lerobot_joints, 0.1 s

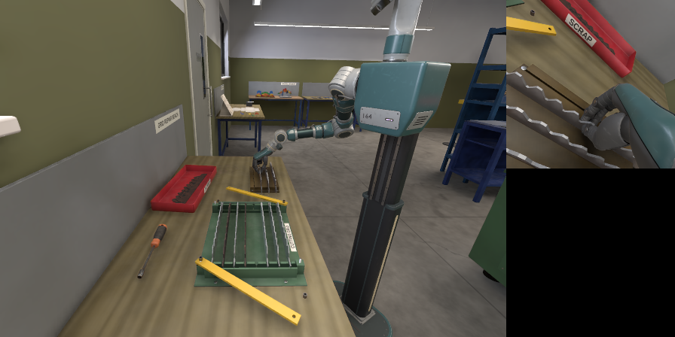R joints -48 23 47 104 51 -44 -7, 190 -541 48, 0 0 -100, 87 -49 0, 0, tips 16 42 123, 24 53 125, 6 53 125, -10 40 60, -21 39 55. Torso joints 878. Base. Camera 857 453 553, -49 -79 -38, -85 52 2
{"j1.pos": -48.3, "j2.pos": 23.1, "j3.pos": 46.8, "j4.pos": 104.4, "j5.pos": 51.1, "j6.pos": -43.8, "j7.pos": -7.0, "grip.pos": 0, "thumb_x.pos": 15.6, "thumb_y.pos": 42.1, "thumb_z.pos": 123.0, "index_x.pos": 23.8, "index_y.pos": 53.3, "index_z.pos": 124.8, "middle_x.pos": 6.3, "middle_y.pos": 53.1, "middle_z.pos": 124.8, "ring_x.pos": -10.0, "ring_y.pos": 40.2, "ring_z.pos": 60.4, "little_x.pos": -21.1, "little_y.pos": 39.4, "little_z.pos": 54.7, "t1.pos": 877.5, "forward.pos": 0.0, "left.pos": 0.0, "turn_left.pos": 0.0}

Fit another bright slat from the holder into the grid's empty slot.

{"j1.pos": -48.9, "j2.pos": 23.2, "j3.pos": 47.5, "j4.pos": 105.5, "j5.pos": 51.3, "j6.pos": -44.7, "j7.pos": -6.3, "grip.pos": 0, "thumb_x.pos": 23.3, "thumb_y.pos": 86.9, "thumb_z.pos": 90.2, "index_x.pos": 17.2, "index_y.pos": 28.2, "index_z.pos": 110.6, "middle_x.pos": 3.6, "middle_y.pos": 28.1, "middle_z.pos": 107.9, "ring_x.pos": -10.0, "ring_y.pos": 40.7, "ring_z.pos": 58.1, "little_x.pos": -20.8, "little_y.pos": 39.3, "little_z.pos": 53.8, "t1.pos": 877.7, "forward.pos": -0.1, "left.pos": -0.1, "turn_left.pos": 0.0}
